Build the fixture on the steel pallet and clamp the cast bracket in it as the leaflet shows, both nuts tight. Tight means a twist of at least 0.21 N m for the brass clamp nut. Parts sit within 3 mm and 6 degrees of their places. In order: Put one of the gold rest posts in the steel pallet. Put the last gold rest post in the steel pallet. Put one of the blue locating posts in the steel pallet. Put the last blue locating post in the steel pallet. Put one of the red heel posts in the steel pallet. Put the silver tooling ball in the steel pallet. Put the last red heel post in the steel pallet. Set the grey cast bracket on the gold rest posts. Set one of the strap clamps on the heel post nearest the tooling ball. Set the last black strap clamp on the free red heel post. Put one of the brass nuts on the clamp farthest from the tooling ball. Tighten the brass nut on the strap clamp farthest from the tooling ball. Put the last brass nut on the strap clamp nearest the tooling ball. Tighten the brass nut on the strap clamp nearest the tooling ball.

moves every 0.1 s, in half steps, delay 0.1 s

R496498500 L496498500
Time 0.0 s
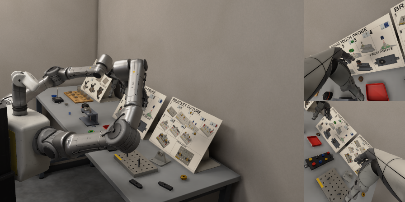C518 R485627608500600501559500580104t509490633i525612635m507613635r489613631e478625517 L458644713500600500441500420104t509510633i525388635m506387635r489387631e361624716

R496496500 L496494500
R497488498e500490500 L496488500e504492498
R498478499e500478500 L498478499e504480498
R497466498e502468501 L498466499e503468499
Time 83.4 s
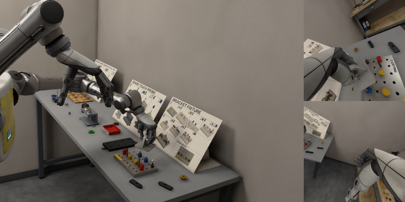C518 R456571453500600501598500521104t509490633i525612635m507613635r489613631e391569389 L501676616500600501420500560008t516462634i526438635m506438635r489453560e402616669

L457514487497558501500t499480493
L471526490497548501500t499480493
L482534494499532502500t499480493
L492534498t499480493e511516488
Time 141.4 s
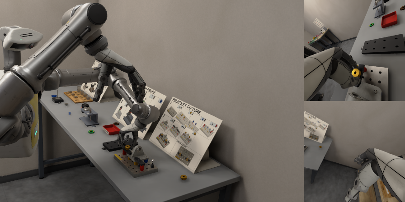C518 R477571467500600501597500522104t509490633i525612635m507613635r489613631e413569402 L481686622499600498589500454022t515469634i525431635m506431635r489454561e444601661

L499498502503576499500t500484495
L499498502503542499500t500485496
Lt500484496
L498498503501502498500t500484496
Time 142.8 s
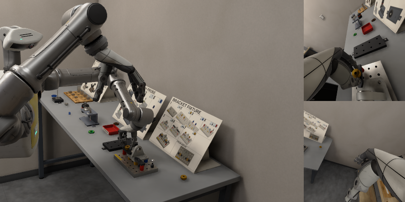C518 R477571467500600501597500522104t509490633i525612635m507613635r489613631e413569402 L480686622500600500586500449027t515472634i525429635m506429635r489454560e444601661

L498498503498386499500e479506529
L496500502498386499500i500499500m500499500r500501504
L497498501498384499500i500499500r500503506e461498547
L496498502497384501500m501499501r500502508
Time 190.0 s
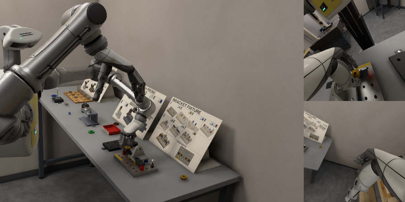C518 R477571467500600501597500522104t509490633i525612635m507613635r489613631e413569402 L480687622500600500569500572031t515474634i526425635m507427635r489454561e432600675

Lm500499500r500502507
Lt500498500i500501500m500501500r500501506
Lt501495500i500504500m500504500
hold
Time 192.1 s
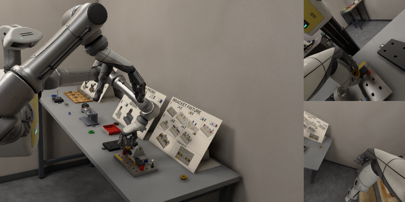C518 R477571467500600501597500522104t509490633i525612635m507613635r489613631e413569402 L481687622500600499594500534021t515469634i525432635m505432635r489455562e438601668

L496498500503524499500t502469488
L495498501500516500500t502469488m501513495
L495498504500514500500t502469487m501511495
L495498504500514500500t502469487
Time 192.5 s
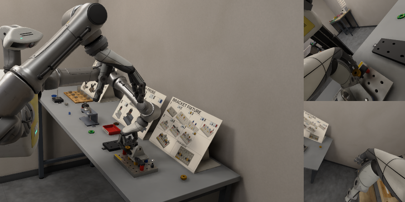C518 R477571467500600501598500522104t509490633i525612635m507613635r489613631e413569402 L481687622500600499599500515020t515469634i526431635m506434634r489453560e441601665

L495498504500514500500t502469488i498516494
L494498506500516500500t502469488
L494498506503518499500t502469488
L495498504503516499500t502469488
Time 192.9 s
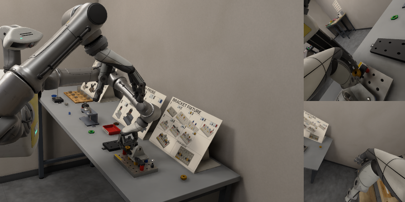C518 R477571467500600501598500522104t509490633i525612635m507613635r489613631e413569402 L481687621500600499600500507020t515469634i526431635m506434634r489453560e442601664

L495498504500514500500t502469488
Lt502469488
Lt502469488
Lt502469488
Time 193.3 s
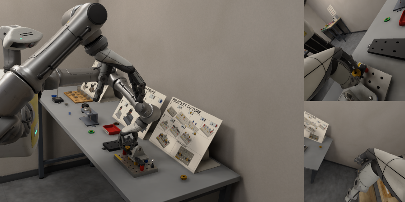C518 R477571467500600501598500522104t509490633i525612635m507613635r489613631e413569402 L480687622500600500600500498020t515469634i526432635m506433634r489453560e442601664

Lt501469488
L495498504500504500500t501469488
L495498504500518500500t501469488
L495498504500534500500t501469488m500510496e513498485
L495498504502538501500t501469488
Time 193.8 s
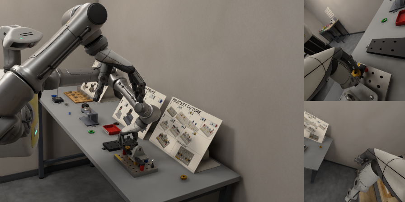C518 R477571467500600501598500522104t509490633i525612635m507613635r489613631e413569402 L480687622500600499600500491020t515469634i526432635m506433634r489453560e443601663

L495498504503534499500t501469488
L495498504501520498500t501469488
L494498506500510500500t501469488
Lt501469488i497517494
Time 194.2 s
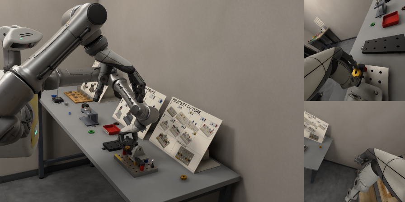C518 R477571467500600501598500522104t509490633i525612635m507613635r489613631e413569402 L480687621500600500596499473020t515469634i526431635m506435634r489453560e444601661

Lt501469488m501508496
Lt501469488
Lt501469488
L498498508t501469488
Lt501469488
Lt501469488m500508497
Lt501469488
Lt501469488
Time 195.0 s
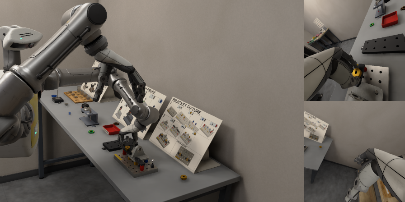C518 R477571467500600501598500522104t509490633i525612635m507613635r489613631e413569402 L480687621500600500596500472020t515469634i526431635m507434634r489453560e444601661

Lt501469488
Lt501469488
Lt500469488
Lt500469488
Lt500469488
Lt500469488
Lt500469488
Lt500469488
Lt500469488
Lt500469488
Lt500469488
Lt500469488
Lt500469488
Lt500469488
Lt500469488m500507497
Lt500469488
Lt500469488
Lt500469488
Lt500469488
Lt500469488
Lt500469488
Lt500469488
Lt500469488
Lt500469488
Lt500469488
Lt500469488i497518494
Lt500469488
Lt500469488
Lt500469488
Lt500469488
Lt500469488
Lt500469488
Lt499469488
Lt499469488
Lt499469488
Lt499469488
Lt499469488
Lt499469488
Lt499469488
L496498502500500500500t499469488
Lt499469488
Lt499469488i496518493
Lt499469488
L497498501t499469488
Lt499469488
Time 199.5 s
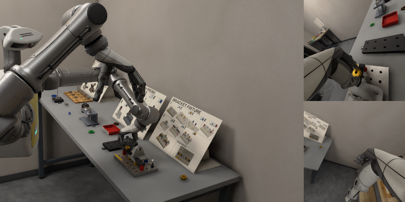C518 R477571467500600501597500522104t509490633i525612635m507613635r489613631e413569402 L480687621500600499596500472020t515469634i525431635m507435634r489453560e444601661

Lt499469488m500506497
Lt499469488
Lt499471490i498518494
Lt499486496i499509498m500503499
Lt500501500i499500500m500501500
Li499500500m500499500
Lt500501500i499499500
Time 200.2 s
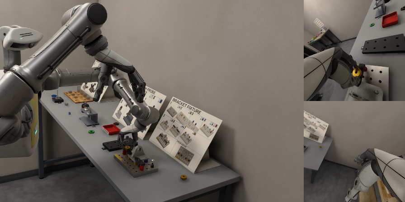C518 R477571467500600501597500522104t509490633i525612635m507613635r489613631e413569402 L480687621500600500596500472022t515470634i525429636m506434635r489453560e444601661

Lm500499500
Lt500501500i500499500m500498500
Lt499505499i500495499m500493500r500501501
Li501493499m500490500r500502505
Lt499503500i501495500m500493501r500501506
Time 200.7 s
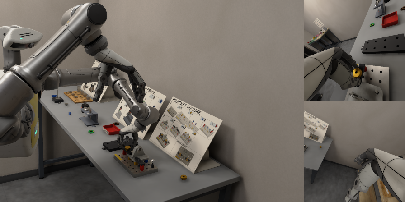C518 R477571467500600501598500522104t509490633i525612635m507613635r489613631e413569402 L480687621500600500596500472033t515474633i525424635m507426634r489455562e444601661

Li501499501r500501506
Li500502501r500501505
Li500502500r500501504
Lr500501503
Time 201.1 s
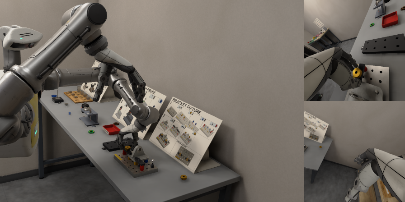C518 R477571467500600501598500522104t509490633i525612635m507613635r489613631e413569402 L480687621500600500596500472036t514475634i526423636m507423635r489456570e444601661

hold
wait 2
R500502500500502500500
R507510500502504501500
R514518499504504500500
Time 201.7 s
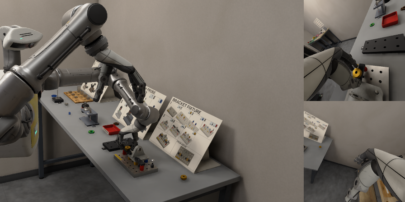C518 R478571467500600501598500521104t509490633i525612635m507613635r489613631e413569402 L480687621500600500596500472036t514475634i526424635m507423635r489457571e444601661

R522524499504506500500
R527532497504508500500e512518495
R532540500507510500500e519526495
R538548506507510500500e524528495
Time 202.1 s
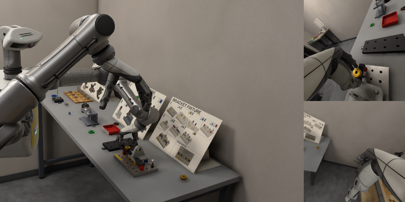C518 R484578467499600506599500516104t509490633i525612635m507613635r489613631e416574401 L480687621500600500596500472036t514475634i526424635m507423635r489457571e444601661

R542556511506508501500e524524498
R543562518506508501500e530526501
R545568526506508501500e536530502
R547572534507506500500e543530506
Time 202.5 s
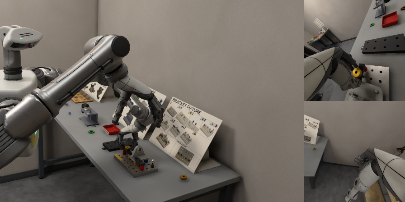C518 R493590469498600510599501510104t509490633i525612635m507613635r489613631e420578401 L480687621500600500596500472036t514475634i526424635m507423635r489457571e444601661

R546574545e550528510
R541576554504500500500e552524514
R537574563e558520520
R532574569500496500500e559514522
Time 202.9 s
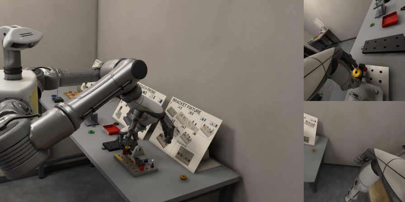C518 R504608481496599513600502509104t509490633i525612635m507613635r489613631e432584404 L480687621500600500596500472036t514475634i526424635m507423635r489457571e444601661

R524572574498494499500e560508528
R516568576499492497500e556502530
R511562573498492496500e554494534
R506558570496492495500e552486537
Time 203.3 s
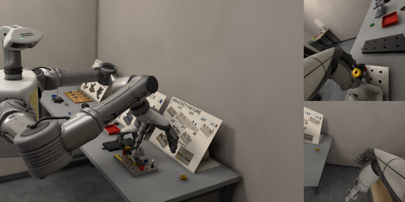C518 R508621494496599511599503513104t509490633i525612635m507613635r489613631e441585408 L480687621500600500596500472036t514475634i526424635m507423635r489457571e444601661

R501554563493490496500e548484537
R496550555493490496500e543482537
R494542547493492496500e538482534
R491536539495492497500e532480532
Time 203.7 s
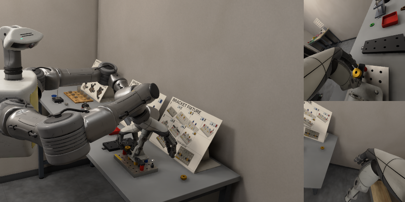C518 R508632506497600506598501520104t509490633i525612635m507613635r489613631e450581416 L480687621500600500596500472036t514475634i526424635m507423635r489457571e444601661

R491530532495492497500e525478528
R493524524495494497500e522480526
R492518518495494497500e518484522
R493512512497496498500e513490517
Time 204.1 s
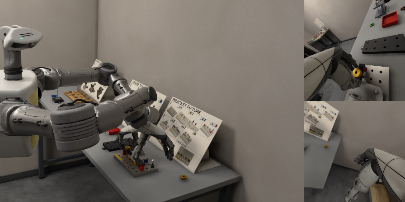C518 R507639512499600501597501524104t509490633i525612635m507613635r489613631e455576421 L480687621500600500596500472036t514475634i526424635m507423635r489457571e444601661

R495506509498498499500e510494510
hold
R497500501
hold
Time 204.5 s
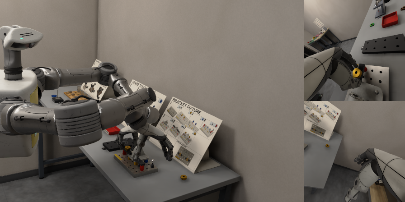C518 R507640513500600500597500526104t509490633i525612635m507613635r489613631e457574423 L480687621500600500596500472036t514475634i526424635m507423635r489457571e444601661

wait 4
R495496501
hold
R496496502
hold
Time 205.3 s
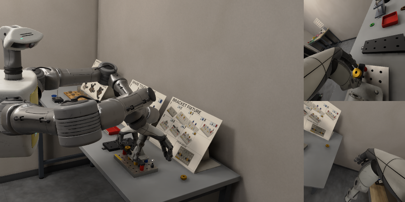C518 R507640513500600500597500526104t509490633i525612635m507613635r489613631e457574423 L480687621500600500596500472036t514475634i526424635m507423635r489457571e444601661

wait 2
Rr500496501
Rr499475498
Ri501500500r499439478
Rr500438450
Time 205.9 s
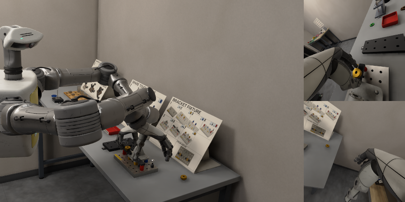C518 R507640513500600500597500526104t509490633i525612635m507613635r487580628e457574423 L480687621500600500596500472036t514475634i526424635m507423635r489457571e444601661

Rr502463445
hold
hold
Rr500500496
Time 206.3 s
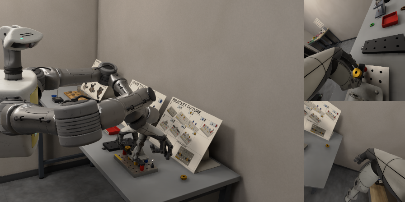C518 R507640513500600500597500526104t509490633i526612635m507613635r489543574e457574423 L480687621500600500596500472036t514475634i526424635m507423635r489457571e444601661

R500500507t501504501i500497501m500498500
R514510529t501508501i500494501m500494500
R530520552t502510500i500491500m500491500
R545530574498502499500t502510500i500490500m500490500
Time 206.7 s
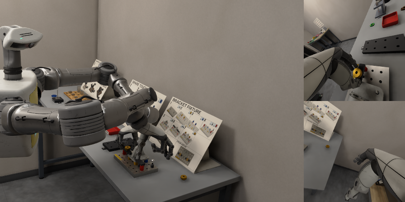C518 R509642517500600500597500526095t510496634i526607636m506609635r489543571e459575425 L480687621500600500596500472036t514475634i526424635m507423635r489457571e444601661

R552536586t502510500i500491499m500489500
R553540588501502498500t502510500i500491500m500489500
R551540587501504498500t502510500i500490500m500489500 L496492502
R550540585t502510500i500490500m500489500 L495476504
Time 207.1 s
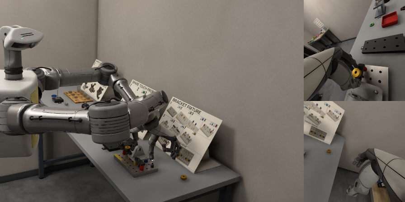C518 R521651536499600500597501524066t512510634i526593636m506593635r489543571e476582446 L480687621500600500596500472036t514475634i526424635m507423635r489457571e444600661

R549542586t502510500i500489500m500489500 L496460507501494498500
R550546585502502497500t502510500i500489500m500489500e543534597 L497456510501470498500
R551550583t501505500i500497500m500497500e538538598 L497458512500448500500
R551552583500504496500t500507499i499495499m500496499r500500499 L493462519499438502500
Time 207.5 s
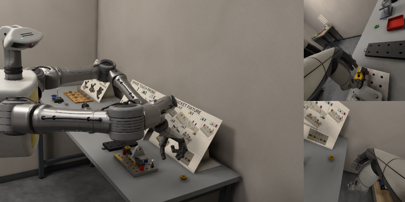C518 R531659551499600500597501522043t514521634i526581636m506581635r489543571e483587460 L480680623501600500599499485036t514475634i526424635m507423635r489457571e442597663

R550554582t500498500i500497500m500498500r501500500 L492464526499434502500
R547558578501502498500t500501500i500495500m500495500 L491470532500432500500e461484540
R547562575501502498500t500502500i500499500m500499500 L489476535500434500500e455482541
R543566569t501517497i499493499m500493498r500500498 L490480538498434499500e455486541
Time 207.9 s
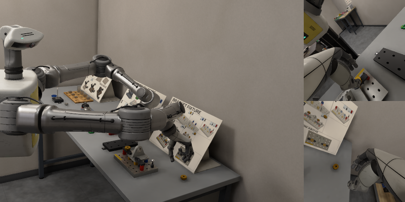C518 R541671569499600499598502521038t514523634i525577635m506577635r490543571e488596480 L479673628501600501595499532036t514475634i526424635m507423635r489457571e435593671

R539572564502502497500t500500501i500499500m500499500r499500500 L490482538497434501500e451488541
R533580554502504497500t499499500i500499500 L489484540499434502500
R525580540t499493501i501503500r500500501 L489486540500434500500
R513564521 L489490540498434499500
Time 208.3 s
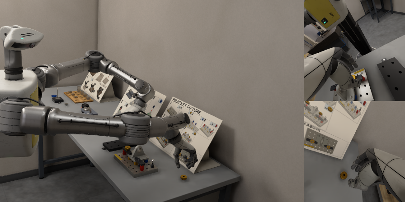C518 R550689583499600499598502519033t515526634i525575635m506576635r489543571e488611502 L477670638500600501565500576036t514475634i526424635m507423635r489457571e421588682

R504544505i500501500 L487490539498434499500e441486535
R499520497 L489490540500434500500
L490492538500434500500
L489494540500434500500
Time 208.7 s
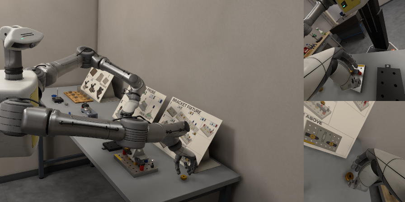C518 R550695584500600500598500519034t514525634i525576635m506576635r489543571e487615505 L475668645500600501529500596036t514475634i526424635m507423635r489457571e410585688

L489494540499434497500
L488496541499434497500e438482520
L489498540500436500500
L490496538500438500500
